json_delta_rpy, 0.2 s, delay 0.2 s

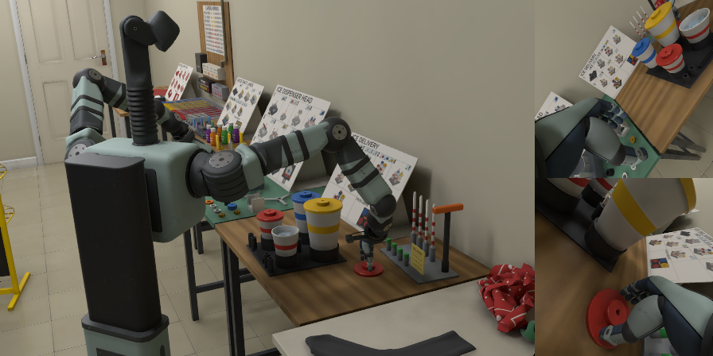R 437 -451 28, 1 0 -100, 87 50 0, 60, tips 13 4 105, 17 77 107, 3 76 105, -10 78 102. L 534 140 228, 2 1 -100, -64 77 -1, 54, tips 13 -6 104, 18 -72 106, 3 -73 105, -10 -73 102. Base. Camera -1095 -905 813, 85 42 -31, 43 -90 -5

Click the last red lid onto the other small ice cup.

{"right": {"position": {"x": 0.0, "y": 0.4, "z": 0.3}, "grip": 0.38, "thumb": {"thumb_x": -0.1, "thumb_y": 6.1, "thumb_z": 0.0}, "index": {"index_x": 0.0, "index_y": -6.8, "index_z": -0.3}, "middle": {"middle_x": 0.0, "middle_y": -7.3, "middle_z": 0.1}, "ring": {"ring_x": 0.0, "ring_y": -6.9, "ring_z": 0.0}}}
